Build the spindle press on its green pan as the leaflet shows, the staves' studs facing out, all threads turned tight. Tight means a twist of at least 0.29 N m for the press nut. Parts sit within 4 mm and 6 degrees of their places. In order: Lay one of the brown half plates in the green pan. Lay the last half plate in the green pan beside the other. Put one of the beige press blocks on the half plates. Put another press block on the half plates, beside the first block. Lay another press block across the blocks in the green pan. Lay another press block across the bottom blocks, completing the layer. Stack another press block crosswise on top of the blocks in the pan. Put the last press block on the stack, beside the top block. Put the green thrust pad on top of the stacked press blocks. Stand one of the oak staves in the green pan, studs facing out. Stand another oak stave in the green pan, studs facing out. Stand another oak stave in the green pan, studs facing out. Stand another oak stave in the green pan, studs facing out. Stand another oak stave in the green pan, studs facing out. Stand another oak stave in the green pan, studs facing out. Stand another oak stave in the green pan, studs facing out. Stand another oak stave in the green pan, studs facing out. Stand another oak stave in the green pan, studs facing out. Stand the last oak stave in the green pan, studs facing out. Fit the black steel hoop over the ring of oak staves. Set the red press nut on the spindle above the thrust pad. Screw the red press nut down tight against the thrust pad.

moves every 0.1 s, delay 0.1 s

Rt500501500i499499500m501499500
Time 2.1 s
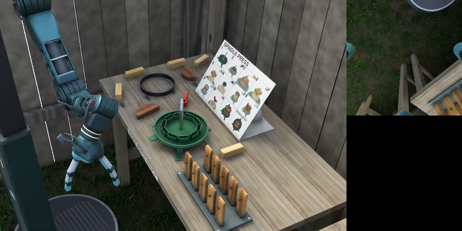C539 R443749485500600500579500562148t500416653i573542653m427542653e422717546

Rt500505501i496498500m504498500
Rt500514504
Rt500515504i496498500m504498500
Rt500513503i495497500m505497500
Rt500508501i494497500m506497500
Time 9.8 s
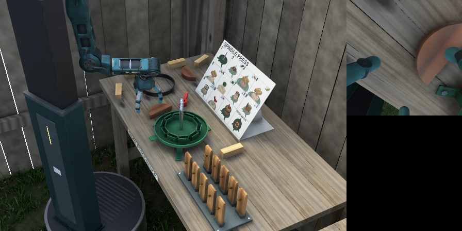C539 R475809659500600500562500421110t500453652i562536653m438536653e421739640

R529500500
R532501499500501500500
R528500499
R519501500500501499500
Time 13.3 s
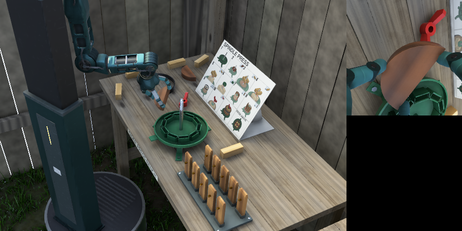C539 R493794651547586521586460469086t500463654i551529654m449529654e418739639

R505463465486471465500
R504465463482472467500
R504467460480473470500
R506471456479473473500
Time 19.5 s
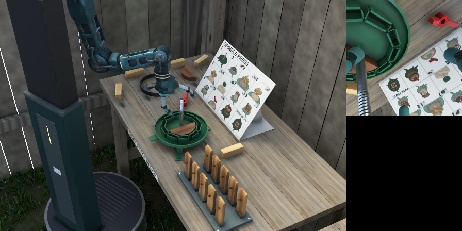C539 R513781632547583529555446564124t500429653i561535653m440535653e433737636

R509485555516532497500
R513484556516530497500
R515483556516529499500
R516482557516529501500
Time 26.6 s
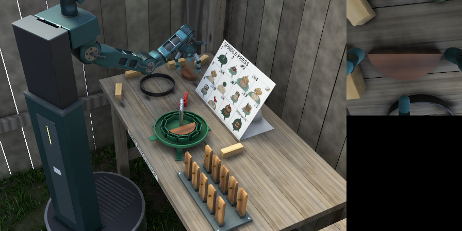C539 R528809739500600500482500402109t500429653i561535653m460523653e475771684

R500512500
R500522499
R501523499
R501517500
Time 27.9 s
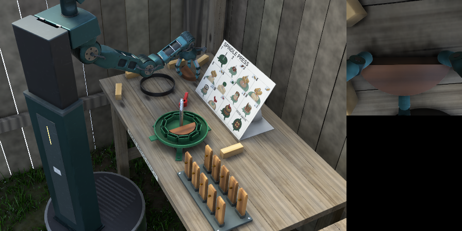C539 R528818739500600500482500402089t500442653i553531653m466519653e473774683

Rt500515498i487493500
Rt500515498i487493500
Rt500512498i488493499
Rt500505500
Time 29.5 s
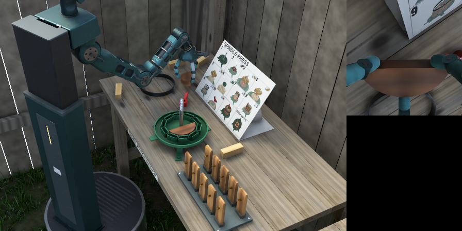C539 R527805707501598482435487426078t500452652i544525653m463521655e469784674

R493487439493526494500
R493489445493524494500
R494491457495519495500
R496493470496513497500
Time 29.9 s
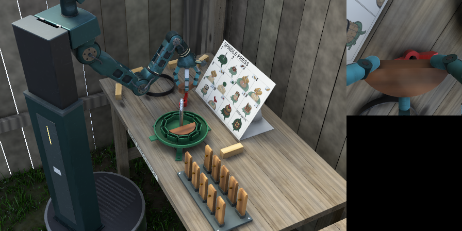C539 R524800681500596473410488457078t500452652i544525653m463522655e467790667

R499496484497507498500
R500498494
hold
hold
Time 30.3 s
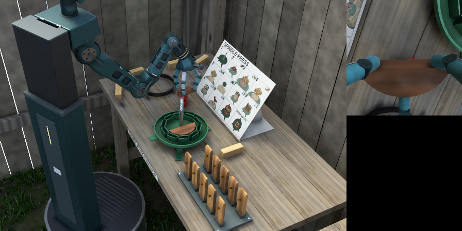C539 R523798672500595470405491469078t500452652i544525653m463522655e467791664

hold
hold
hold
R501500500
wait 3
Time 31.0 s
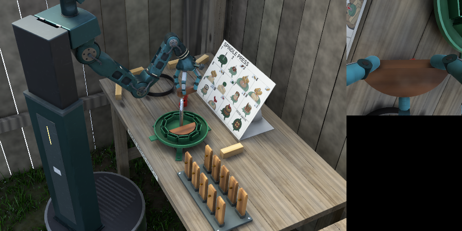C539 R523798672500595470405490469078t500452652i544525653m463522655e467791664

R500497500
R500490500e501490500
R500482500e500482500
R500478500e500478500
R499480500e499480500
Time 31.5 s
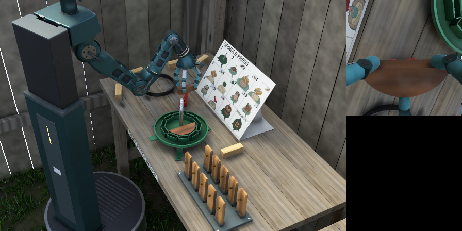C539 R523794672500595470405490469078t500452652i544525653m463522655e467787665

R499486500e499485499
hold
hold
hold
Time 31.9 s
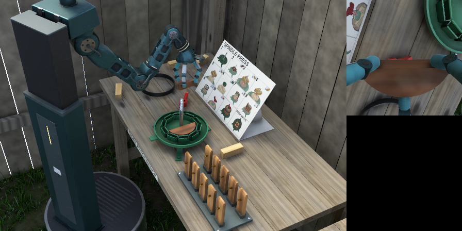C539 R523788672500595470405490469078t500452652i544525653m463522655e467781664

hold
R498500488500503500500
R496502474501507500500
R493505457501511499500
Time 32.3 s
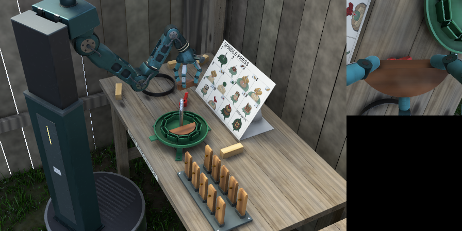C539 R523788670500595470405490470078t500452652i544525653m463522655e467781664

R491507444501514499500
R489508438500516498500
R488507439500516498500
R487506444500515498500
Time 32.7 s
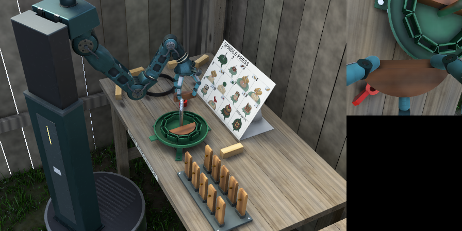C539 R519791648496596472401493489078t500452652i544525653m463522655e464786652

R487505450500513498500
R490504462499510498500
R493503474499507499500
R496502487
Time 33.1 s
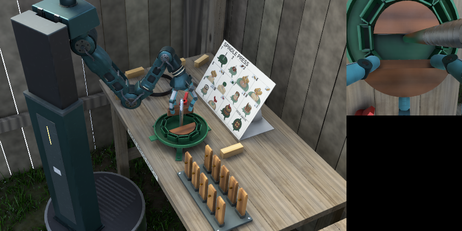C539 R514794627494596473400496509078t500452652i544525653m463522655e460790642

hold
hold
hold
R501502497500499501500
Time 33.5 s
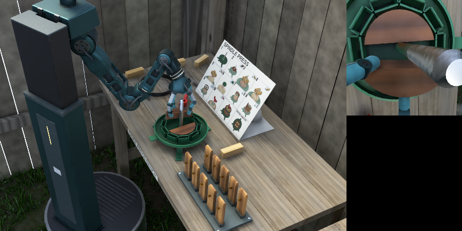C539 R513794624493596473401496512078t500452652i544525653m463522655e459790640

R502505494500498502500
R502507494
R502508497
R501507499
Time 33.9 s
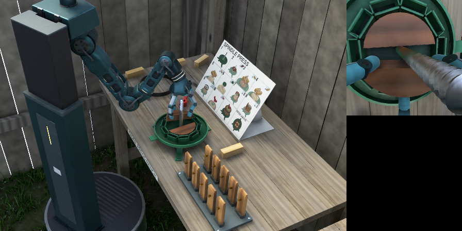C539 R514796622492596473401494510078t500452652i544525653m463522655e459791639

R500506499
R500505500
R500504500
hold
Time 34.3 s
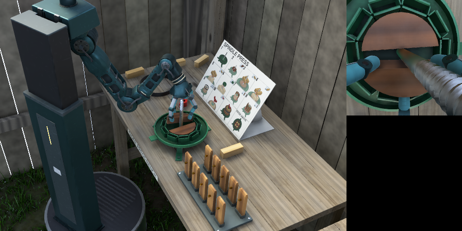C539 R514799622492596473401494510078t500452652i544525653m463522655e457792639

hold
hold
Rt500482500i512507500m489506500
Rt500481499i513507499m488507500
Rt500481498i513507499m487508500
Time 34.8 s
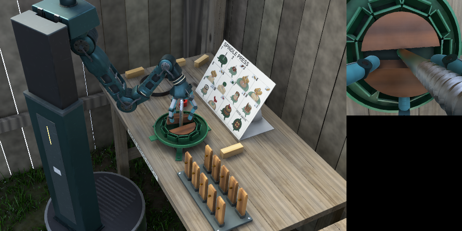C539 R514800622492596473401494510080t500450652i545526653m462522655e456792639

R500501500t500493499i507504499m488507499
Rt500502500i501500500m489506499
Rt500506501i498499500m492505499
R499502501500500500500i497498501m496502500
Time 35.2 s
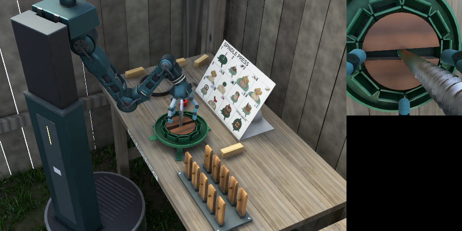C539 R514799621492596473401494510108t500433651i557533652m452527654e457792639

Rt500503501m501499501
Rm506497502
Rm507496502
Rm508495502
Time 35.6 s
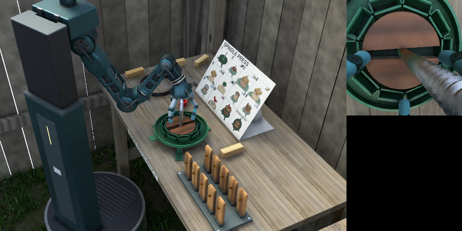C539 R514799622492596474401494510103t500438652i554531653m453527654e457792639

Rm509495501
R500500499t500499500i501500499m488507497
R500492499t500493500i505503499m477513495
R500484501499498500500t500488500i510506499m469518493
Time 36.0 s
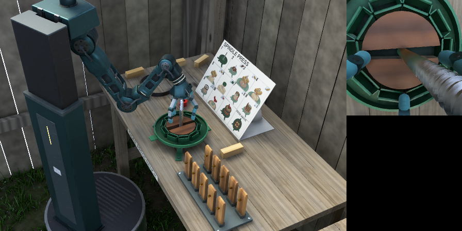C539 R514800622492596474401494510097t500438652i554531653m459523656e457792639

R498491510499489501500t500489500m482510497
R495504523498480502500m494503500
R489512541500474503500m502499502
R485513555503472504500i501501500
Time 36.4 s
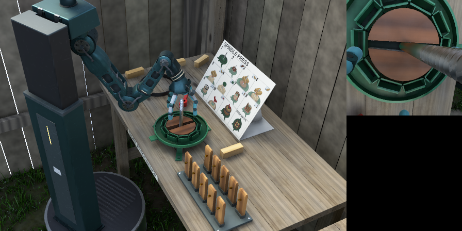C539 R513797626495595471400493495133t500426652i563536652m432539651e457792641

R482513562504472505500m502499501
R480512564505473506500
R479511563506473506500
R478510563506473505500
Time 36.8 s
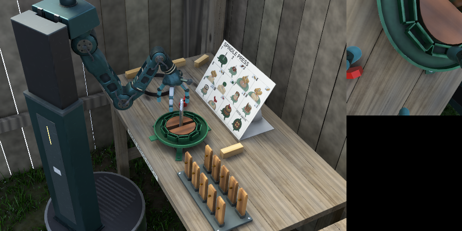C539 R506802651500596474412487455132t500426652i564537652m435537653e449795648

R475509562506473505500
R473508562506472506500
R472506561505471507500
R471504561504471506500
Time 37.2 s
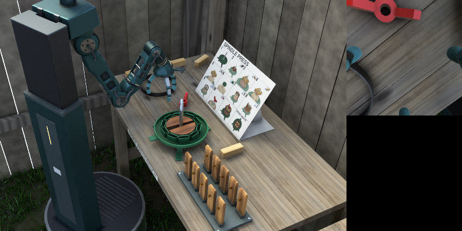C539 R496806678502598481438486423132t500426652i564537652m435537653e444796654

R469503560504471506500
R466502559504471506500
R465500559504471505500
R464500558504470505500
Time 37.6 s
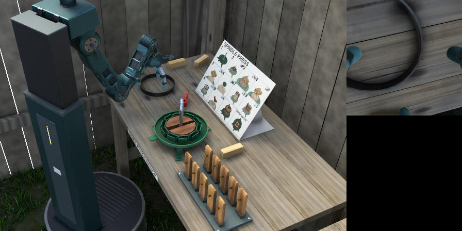C539 R482808703500599486478486403132t500426652i564537652m435537653e443794663

R463499557505471504500
R463499556506472503500
R464498553506474502500
R465498549507476502500
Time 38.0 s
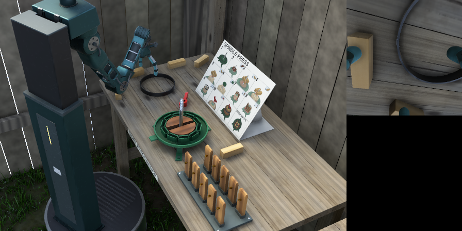C539 R466808728500600491521491403132t500426652i564537652m435537653e441791674

R471498540506481502500
R479499529505486501500
R489499516
R497499505501498500500
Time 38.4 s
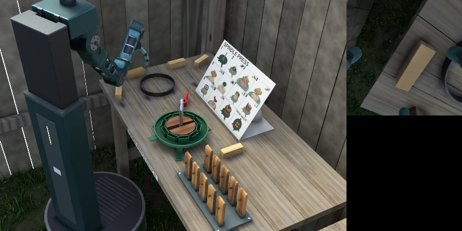C539 R454807745500600499549499413132t500426652i564537652m435537653e438787682

R501499501
hold
R501502500
R501509500
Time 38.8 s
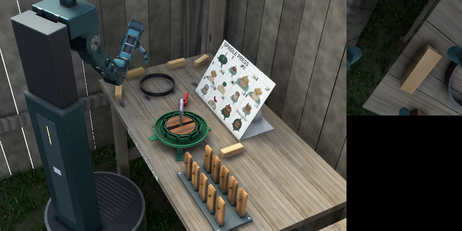C539 R453807746500600500550500414132t500426652i564537652m435537653e438787682

R501516500
R501519500
R500518500
R500515500
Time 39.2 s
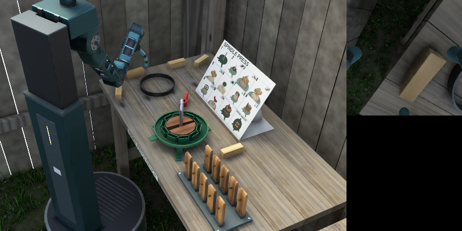C539 R453813747500600500550500414132t500426652i564537652m435537653e437788680

R500511500
R500507500
hold
hold
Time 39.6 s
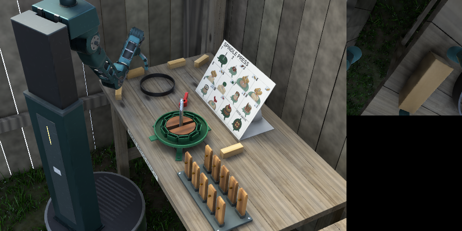C539 R453818747500600500550500413132t500426652i564537652m435537653e436790678

hold
Ri489494502m510494502
hold
hold
Ri493496500m507496500
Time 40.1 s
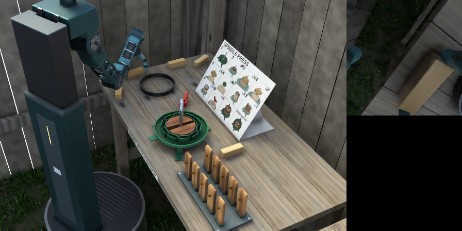C539 R453818747500600500550500413121t500426652i557533654m442533654e436790678

Ri492495500m508495500
hold
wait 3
R500489500501500500500
R501479498502502500500
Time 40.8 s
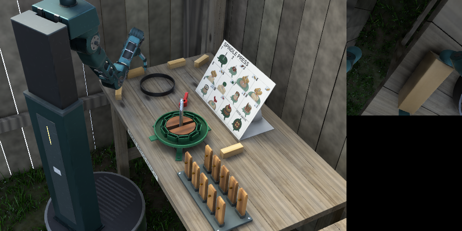C539 R453818747500600500550500414119t500426652i556532654m443533654e436790678

R508476489505507500500
R518480477507513500500
R529484462506517499500
R538488451503520499500
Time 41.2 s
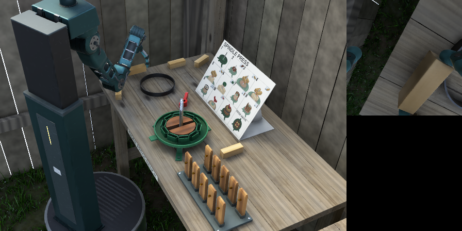C539 R459808740501600508538507408119t500426652i556532653m443533654e437791675

R541491447500521500500
R541493446498521500500
R541494446497521499500
R541494445497521499500
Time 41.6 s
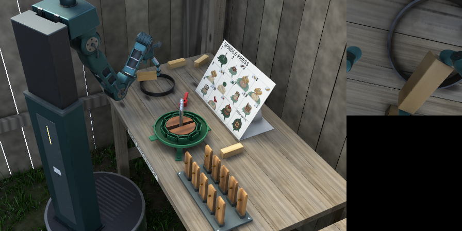C539 R476804718504600508509508401119t500426652i556532653m443533654e441794664

R541494444497521499500
R540494443497522500500
R539493443497522499500
R538492443497522499500
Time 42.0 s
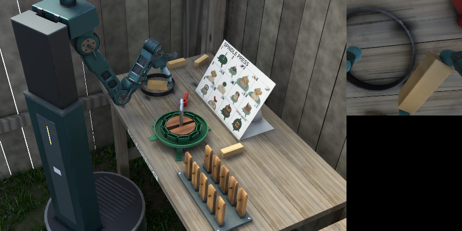C539 R493802694506600504477505403119t500426652i556532653m443533654e446795655

R536492442497522499500
R535492441498522498500
R533491440498521498500
R532491440498521499500
